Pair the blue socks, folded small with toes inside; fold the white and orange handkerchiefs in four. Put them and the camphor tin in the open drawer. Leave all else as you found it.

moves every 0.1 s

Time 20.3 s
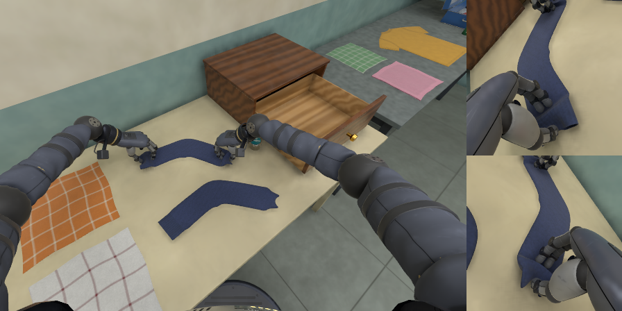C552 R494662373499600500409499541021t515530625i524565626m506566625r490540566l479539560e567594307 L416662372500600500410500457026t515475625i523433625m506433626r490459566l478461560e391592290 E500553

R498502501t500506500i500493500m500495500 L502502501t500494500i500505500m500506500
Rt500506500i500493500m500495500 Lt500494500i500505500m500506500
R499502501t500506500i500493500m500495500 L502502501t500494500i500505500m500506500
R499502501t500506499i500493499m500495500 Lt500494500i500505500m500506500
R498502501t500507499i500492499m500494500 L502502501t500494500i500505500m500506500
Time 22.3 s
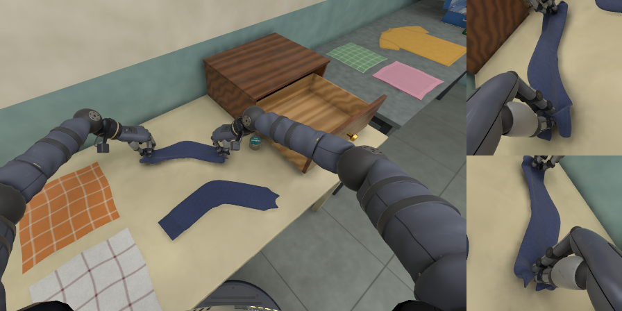C553 R490656374500600500409500541000t514539626i525549625m506552627r490540559l479540553e565590309 L419657373500600500410500457000t514462626i524449626m506447627r490460559l479460554e390590290 E500553

Lr500499498
Rl500501499 Ll500499499
Rr499501499 Lr500499499
R500499500 L500499500e499496501
R500492500r500501499 L500492500
R500483500 L499483500
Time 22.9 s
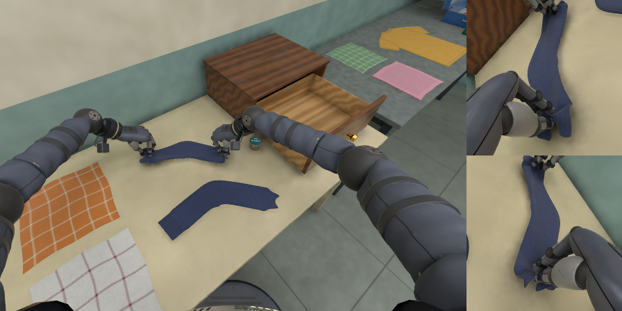C553 R490655374500600500409500541000t514539626i525549625m506552627r490542557l478541552e566590309 L419656373500600500410500457000t514462626i524449626m506447627r490458558l478459552e389589290 E500553

R501469500r500501500 L499469500
R501457499 L500457499
R503452498 L502452496
R506455496500499500500 L506455492500498500500
R515467493500496500500e521484501 L515467483500496500500e481485486
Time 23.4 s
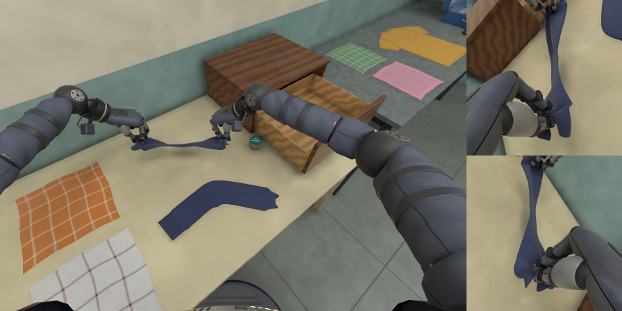C553 R492634373500600501409500541000t514540626i525549625m506552627r490542557l478541552e573581312 L420634372500600500410500456000t514462626i524449626m506447627r490458557l478459552e382581287 E500553

R523481489499494500500e526489497 L524481474499494500500
R529491485499492500500 L532491466499492500500
R532496483500491500500 L537496462500492500500
R533498482500491500500 L539498461500492499500
R532499482499491500500 L538500461500491499500
